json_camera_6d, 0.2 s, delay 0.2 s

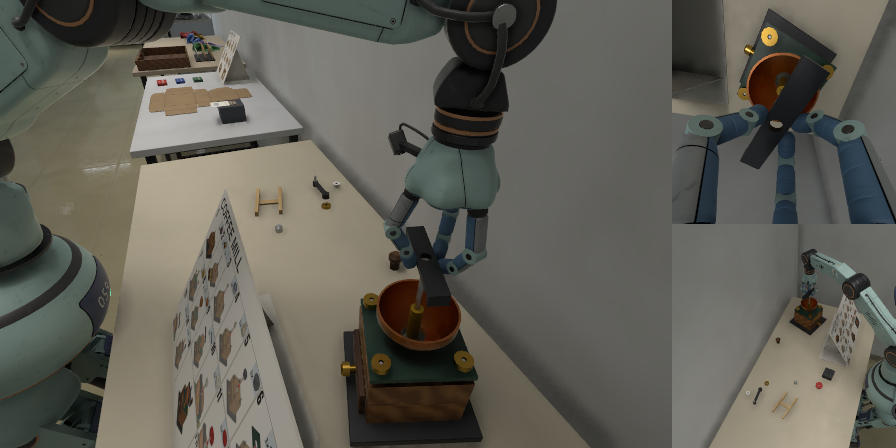R 117 41 413, -3 82 57, 100 1 3, 21, tips 0 -26 147, 11 10 144, -11 10 143. Base. Camera 1303, -1 -82 -57
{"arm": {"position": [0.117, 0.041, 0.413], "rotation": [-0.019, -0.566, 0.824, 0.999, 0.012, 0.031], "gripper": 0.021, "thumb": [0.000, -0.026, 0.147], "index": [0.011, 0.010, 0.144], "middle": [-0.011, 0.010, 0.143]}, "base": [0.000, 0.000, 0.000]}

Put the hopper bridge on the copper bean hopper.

{"arm": {"position": [0.119, 0.062, 0.428], "rotation": [-0.031, -0.568, 0.822, 0.997, 0.035, 0.061], "gripper": 0.006, "thumb": [0.000, -0.016, 0.143], "index": [0.007, 0.003, 0.141], "middle": [-0.008, 0.005, 0.141]}, "base": [0.000, 0.000, 0.000]}
